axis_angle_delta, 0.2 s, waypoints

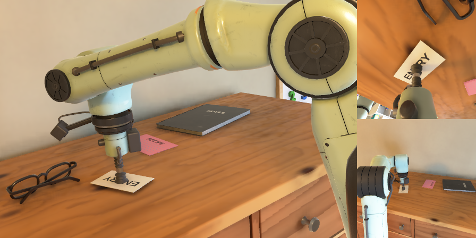R 730 51 5, 0 0 -100, 94 -34 0, 0. Camera 112 360 305, 78 -56 -28, -61 -79 -9

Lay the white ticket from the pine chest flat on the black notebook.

position: 0.4 -0.8 2.3
